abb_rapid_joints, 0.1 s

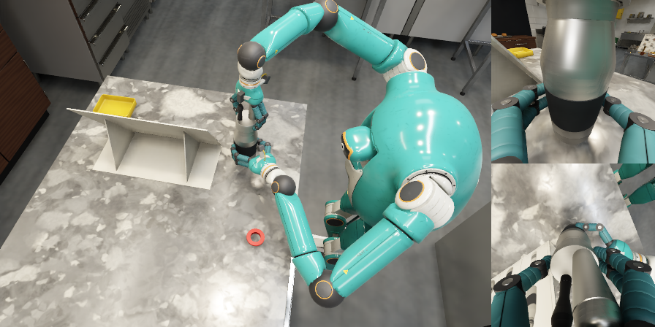R joints 122 35 -90 71 -62 89 90, 498 -10 1125, 2 1 -100, -85 53 -1, 59, tips 0 -37 145, 12 37 146, -12 40 146. L joints 45 48 -46 119 -148 29 -61, 499 1 999, 60 -76 -25, -79 -62 -1, 70, tips 0 46 145, 12 -41 147, -12 -41 146. Torso joints 483. Base. Camera 409 697 1912, 7 -56 -82, -99 -16 2
T_ROB_R: MoveAbsJ [121.8,35.0,-90.3,70.5,-61.8,88.9,90.2], vmax, fine, tool0;
T_ROB_R: g_MoveTo 58.8;
T_ROB_R: Set_thumb [0.0,-37.5,145.0];
T_ROB_R: Set_index [11.5,36.7,146.2];
T_ROB_R: Set_middle [-11.5,40.2,146.3];
T_ROB_L: MoveAbsJ [44.7,48.2,-45.8,119.0,-148.5,29.1,-60.6], vmax, fine, tool0;
T_ROB_L: g_MoveTo 69.9;
T_ROB_L: Set_thumb [0.0,46.1,145.3];
T_ROB_L: Set_index [11.5,-40.9,146.5];
T_ROB_L: Set_middle [-11.5,-40.8,146.4];
Set_torso [483.3];
Set_base [0.0,0.0,0.0];

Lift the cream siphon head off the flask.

T_ROB_R: MoveAbsJ [119.9,35.0,-86.7,70.9,-64.5,90.9,65.1], vmax, fine, tool0;
T_ROB_R: g_MoveTo 43.8;
T_ROB_R: Set_thumb [0.0,-1.7,132.2];
T_ROB_R: Set_index [11.5,8.1,139.1];
T_ROB_R: Set_middle [-11.5,12.6,140.3];
T_ROB_L: MoveAbsJ [44.9,48.2,-45.9,118.8,-148.3,29.0,-60.7], vmax, fine, tool0;
T_ROB_L: g_MoveTo 55.1;
T_ROB_L: Set_thumb [0.0,9.0,136.5];
T_ROB_L: Set_index [11.5,-10.9,140.5];
T_ROB_L: Set_middle [-11.5,-10.7,140.3];
Set_base [-0.2,0.1,0.0];
